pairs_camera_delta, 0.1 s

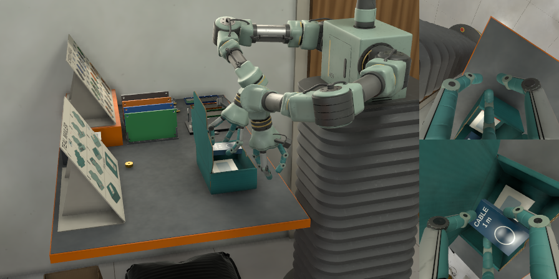R 41 19 1867, -41 86 30, 90 31 32, 59, tips 0 -34 145, 36 16 146, -35 16 146. L 183 94 1696, 21 88 43, -30 48 -83, 30, tips 0 23 146, 20 -11 147, -20 -11 147. Base. Camera 887, -3 -91 -40

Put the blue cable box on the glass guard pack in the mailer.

R: position x=+0 y=+6 z=+3 grip=-14 thumb thumb_x=+0 thumb_y=+0 thumb_z=+0 index index_x=-10 index_y=-1 index_z=-2 middle middle_x=+10 middle_y=-1 middle_z=-2 | L: position x=+0 y=+0 z=+0 grip=+1 thumb thumb_x=+0 thumb_y=+1 thumb_z=+0 index index_x=+0 index_y=+0 index_z=+0 middle middle_x=+0 middle_y=+0 middle_z=+0 | base forward=+0 left=+0 turn_left=+0.0
